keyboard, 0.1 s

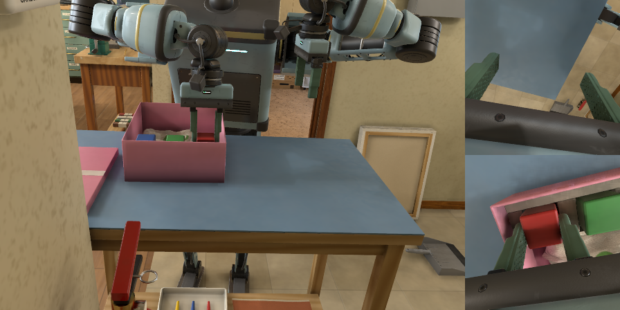R -42 342 795, 1 99 -15, -100 0 -6, 39. L 198 252 947, 1 100 0, -14 0 99, 101. Base. Camera 434, 2 43 90, 100 -5 0

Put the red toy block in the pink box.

R> f1 x11
